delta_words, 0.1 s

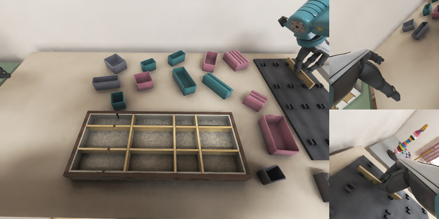R 493 357 441, 9 100 0, 100 -9 2, 1, tips 15 37 124, 21 52 126, 4 54 125. L -427 269 253, 0 100 0, 0 0 -100, 96, tips 15 12 123, 21 -106 124, 4 -106 125. Base. Head 0 54. Camera 394, 0 81 59, 100 0 0

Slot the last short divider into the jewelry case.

R up 24 tipaway 0 close 1t502520492i499485493m501495497 L right 0 B500500500
